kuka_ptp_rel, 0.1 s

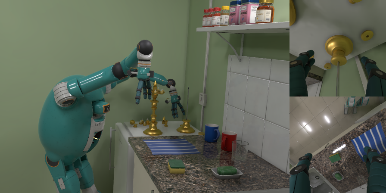R joints 132 5 95 70 74 114 39, 510 -321 367, 0 0 -100, 0 100 0, 126, tips 0 -75 146, 12 74 147, -12 74 147. L joints 101 99 -106 80 -60 52 68, 512 557 114, 37 -11 -92, 23 97 -2, 119, tips 0 69 146, 12 -67 147, -12 -67 147. Torso joints 463. Base. Camera 982 -1772 633, -30 94 -17, 95 31 4

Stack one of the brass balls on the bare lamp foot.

L: PTP_REL {A1 -1.45, A2 1.78, A3 0.23, A4 1.63, A5 1.75, A6 -0.81, A7 -5.38}
L: GRIP(101.6)
L: SET_thumb({thumb_x 0.0, thumb_y -2.7, thumb_z 0.3})
L: SET_index({index_x 0.0, index_y 5.6, index_z 0.5})
L: SET_middle({middle_x 0.0, middle_y 5.3, middle_z 0.6})
